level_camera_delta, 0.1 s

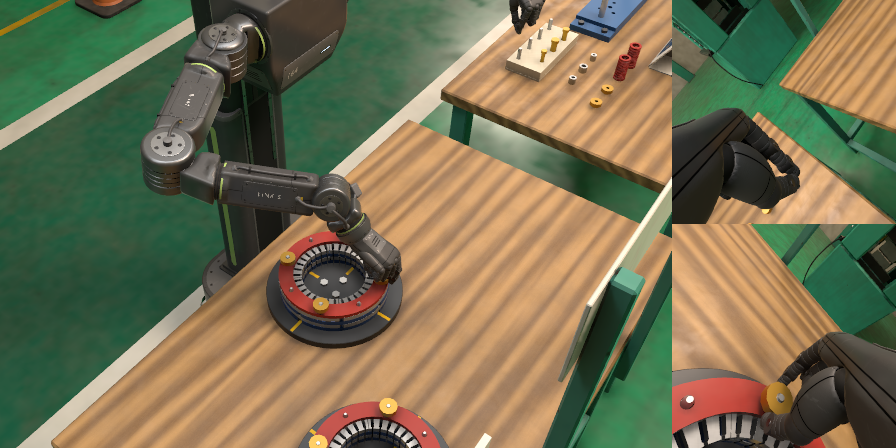R 77 1094 908, 0 100 0, 89 0 -45, 17, tips 12 19 104, 13 59 106, 5 38 53, -9 36 47, -18 35 43. L 413 934 1506, 0 100 0, -58 1 82, 0, tips 12 -33 103, 16 -41 105, 5 -37 57, -8 -34 51, -18 -34 46. Base. Camera 1172, -1 72 69, 100 1 0

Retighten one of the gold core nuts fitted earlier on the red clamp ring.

R500500500500500500509t500493500i499508499m500499504r500499502l500500502 L500500500t501498499i500499500m500500501r500500500l500500500 B500500500
